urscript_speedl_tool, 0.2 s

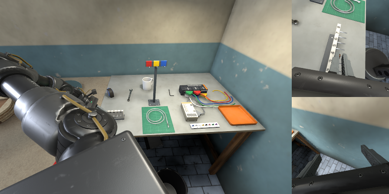R 607 271 -256, 67 63 40, 59 -10 -80, 110. L -261 556 541, 67 74 4, 6 0 -100, 8. Base. Head 58 38. Camera 641, 0 62 78, 100 0 0

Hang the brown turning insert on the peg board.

speedl(in_tool([0.000, 0.000, 0.000, 0.00, 0.00, 0.00]), a=5) # right
rq_move(0) # right
speedl(in_tool([0.018, 0.045, -0.144, 0.00, 0.00, 0.00]), a=5) # left
rq_move(234) # left
set_base([0.000, 0.000, 0.00])
set_head([0.00, 0.00])
